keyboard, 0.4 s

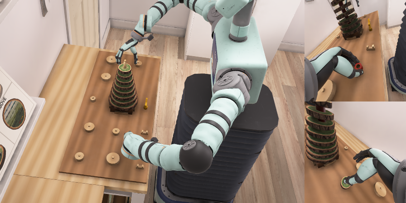R -18 956 1159, 11 91 -39, -96 0 -28, 62, tips 12 2 104, 20 77 105, 6 77 106. L 38 1058 764, 30 93 20, 54 0 -84, 20, tips 13 -22 104, 18 -54 105, 3 -55 105. Base. Camera 1083, 7 72 69, 99 -10 0

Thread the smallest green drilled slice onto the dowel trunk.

R> d5 f39 w8 q1 L> x6 thumb 0 -1 0 index 0 2 0 middle 0 1 0
